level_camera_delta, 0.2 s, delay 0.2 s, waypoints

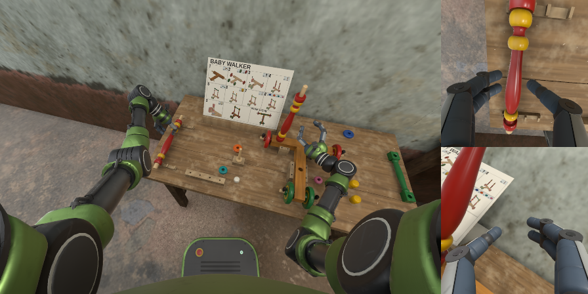R 405 642 517, -6 -19 98, 83 -56 -5, 39, tips 0 -29 145, 12 27 147, -12 28 147. L -276 755 575, 0 100 0, 96 0 -26, 38, tips 0 28 146, 12 -27 147, -12 -27 147. Base. Head 0 57. Camera 841, 0 84 54, 100 0 0

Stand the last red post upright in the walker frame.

R499499500500500500501t500500500i500500500m500501500 L500530500501500500501t500500500i500500500m500500500 B500499500
